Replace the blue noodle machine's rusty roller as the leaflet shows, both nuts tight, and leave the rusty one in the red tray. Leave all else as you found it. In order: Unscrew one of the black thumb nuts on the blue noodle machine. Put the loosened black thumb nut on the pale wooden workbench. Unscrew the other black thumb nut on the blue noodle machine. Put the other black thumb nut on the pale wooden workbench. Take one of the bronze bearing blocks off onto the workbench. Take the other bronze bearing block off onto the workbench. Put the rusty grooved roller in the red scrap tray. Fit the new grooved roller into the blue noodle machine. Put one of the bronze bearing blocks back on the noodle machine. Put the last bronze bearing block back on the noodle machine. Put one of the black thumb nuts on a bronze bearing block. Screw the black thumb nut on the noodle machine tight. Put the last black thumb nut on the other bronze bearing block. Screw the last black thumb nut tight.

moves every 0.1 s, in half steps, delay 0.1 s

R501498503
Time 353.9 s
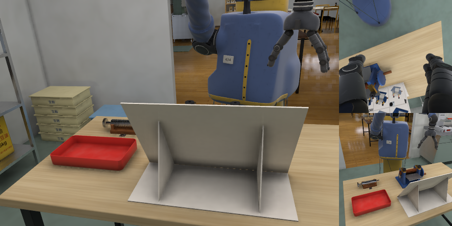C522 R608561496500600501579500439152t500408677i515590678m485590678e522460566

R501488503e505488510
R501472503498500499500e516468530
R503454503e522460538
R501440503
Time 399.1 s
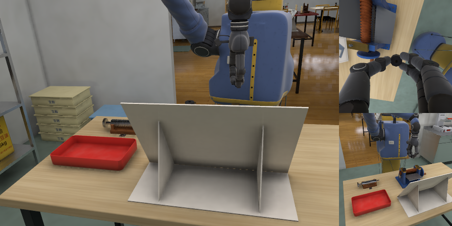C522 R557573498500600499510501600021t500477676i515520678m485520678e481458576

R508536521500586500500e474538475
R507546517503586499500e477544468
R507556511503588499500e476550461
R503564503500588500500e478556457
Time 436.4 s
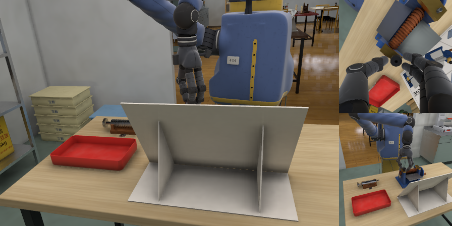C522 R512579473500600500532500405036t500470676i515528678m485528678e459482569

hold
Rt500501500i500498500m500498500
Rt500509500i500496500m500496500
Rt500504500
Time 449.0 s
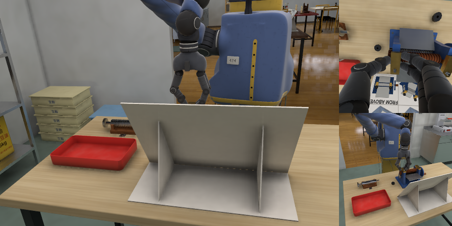C522 R513585479500600500597500477023t500477677i515523678m485523679e462473575

Rt500521490i500484494m500485494
R503490503t500518492i500486495m500487495
R503480503t500519493i500485495m500485495
R504470501t500519492i500484494m500484494
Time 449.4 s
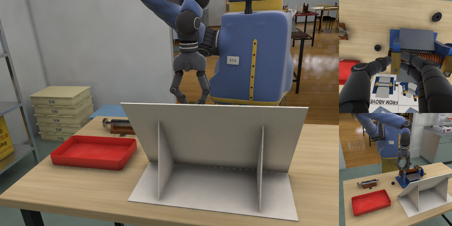C522 R513585479500600500597500477020t500479676i515522678m485522678e462473575

R504466501t500520492i500483494
R501458504500506500500
R499444510503514499500
R490452526505540497500e492490520
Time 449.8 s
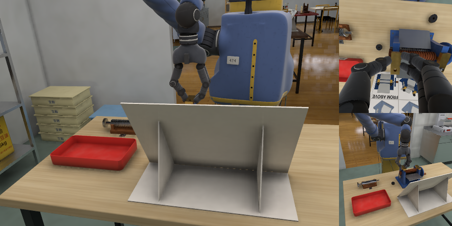C522 R513578480500600500597500475020t500479676i515522678m485522678e463470578

R477478547510576495500t500519492i500484494e464512527
R469494559511594491500e439534535
R468500561510596488500e423544545
R470500562510594488500e418550554
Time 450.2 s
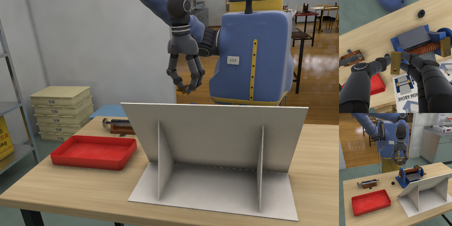C522 R508572489505600504573499432020t500479676i515522678m485522678e456471585

R471502560508592488500e413558565
R474506557505588485500e414562576
R476532551502578480500e411570585
R478564543499564475500e409592585
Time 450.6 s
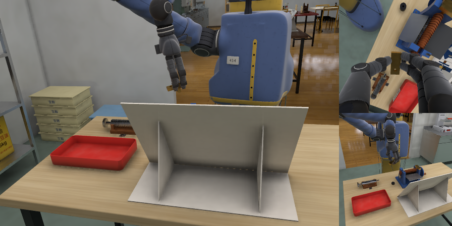C522 R502573500516599502519499402020t500479676i515522678m485522678e437483600

R485592529498542472500e414614568
R492610512496518474500e429618545
R497608501496506478500e449598528
R502590501497500484500e466576517
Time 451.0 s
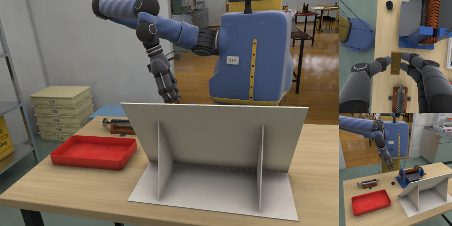C522 R498592508534594491477500403020t500479676i515522678m485522678e420504614

R501568503e476554511
R501548503497500497500e488532505
R502524501e493520502
hold
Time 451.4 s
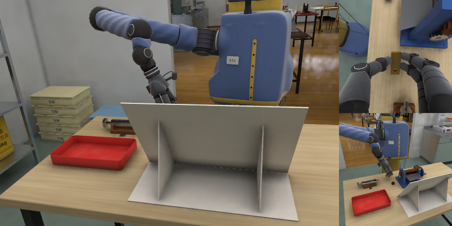C522 R498609508541590490476500403020t500479676i515522678m485522678e415516616

hold
hold
R502506501
R501516503
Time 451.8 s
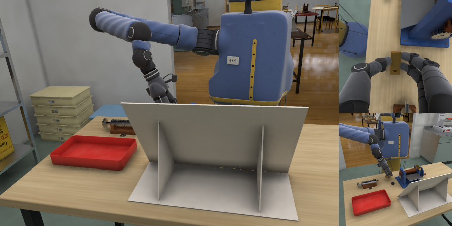C522 R498610508542590489476500403020t500479676i515522678m485522678e415517616

R501520503501500503500
R501516503
R504506501
hold
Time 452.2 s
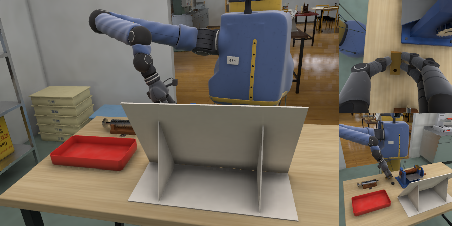C522 R498614508541591490476500403020t500479676i515522678m485522678e414519615

R502498501
hold
R502500501t500515495i500487496m500488496
Rt500505499i500496499m500496499
Rt500499500i500501500m500501500
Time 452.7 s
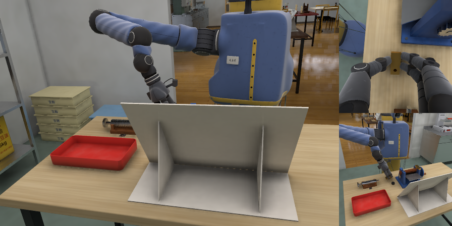C522 R498614508541591490476500403020t500479676i515522678m485522678e414519615

Rt500498499i500502500m500502500
Rt500497499i500503500m500503500
Rt500497500i500504500m500504500
Rt500493500i500505500m500505500
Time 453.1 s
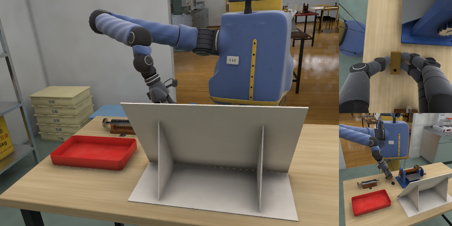C522 R498614508541591490476500403025t500476676i515523678m485523678e414519615

Rt500495500
hold
hold
R502494501
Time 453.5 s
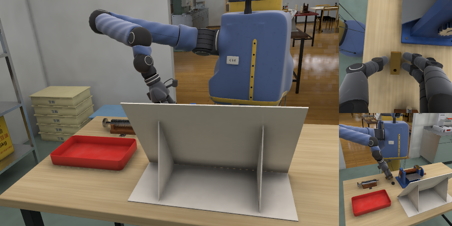C522 R498615508541591490476500403036t500470676i515528678m485529678e414519615

R495480503
R488460505e501484517
R490436505501494504500e513460506
R495416503503486511500e525440487
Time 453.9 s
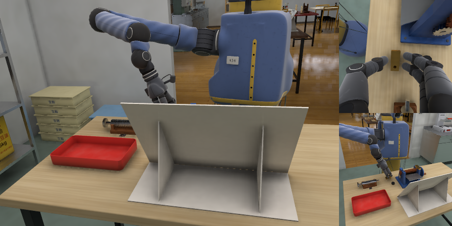C522 R496610509541591490476500403036t500470676i515528678m485529678e414517617

R501398498504478520500e543414469
R509384497505470525500e559394458
R525380487502458528500e579382441
R543392476500450527500e596384427
